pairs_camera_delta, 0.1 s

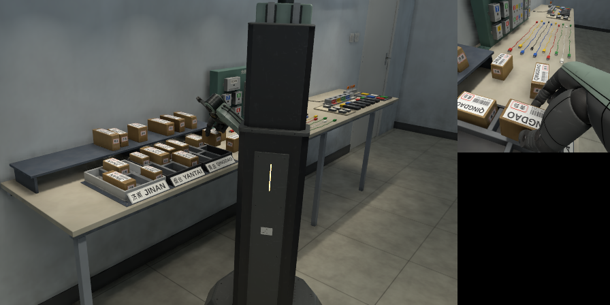R -83 -102 2055, -39 69 61, 67 -23 70, 25, tips 19 26 148, 20 86 150, 8 54 76, -13 52 67. Base. Camera 666, 3 -94 -34

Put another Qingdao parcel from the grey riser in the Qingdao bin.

position x=-6 y=+24 z=-30 rotation rx=-0.2 ry=-1.1 rz=+0.1 grip=-15 thumb thumb_x=+2 thumb_y=+10 thumb_z=-2 index index_x=+1 index_y=-9 index_z=-2 middle middle_x=+0 middle_y=+0 middle_z=+0 ring ring_x=+0 ring_y=+0 ring_z=+0
